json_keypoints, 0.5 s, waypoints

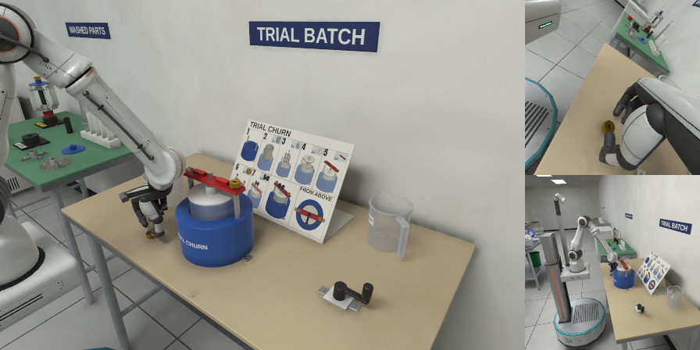R 420 -37 22, -1 1 -100, 17 99 0, 22, tips 24 36 154, 24 97 156, 9 62 105, -14 57 93, -30 56 84. Base. Camera -45 -884 641, 69 58 -44, 63 -78 -3
{"arm": {"points": [421.9, -37.3, 141.6, 416.6, -57.4, 21.5, 423.7, -15.7, 21.7], "thumb": [23.5, 35.8, 154.5], "index": [23.8, 97.1, 156.1], "middle": [9.0, 61.7, 105.4], "ring": [-13.8, 57.2, 93.5], "little": [-30.2, 55.5, 84.3]}, "base": [0.0, 0.0, 0.000]}

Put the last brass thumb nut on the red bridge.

{"arm": {"points": [421.7, -36.7, 125.5, 416.4, -57.1, 5.4, 423.8, -15.2, 5.5], "thumb": [23.5, 35.6, 154.5], "index": [23.3, 97.0, 156.0], "middle": [9.0, 61.8, 105.5], "ring": [-13.9, 57.3, 93.3], "little": [-29.9, 55.5, 84.4]}, "base": [0.2, 0.1, 0.000]}
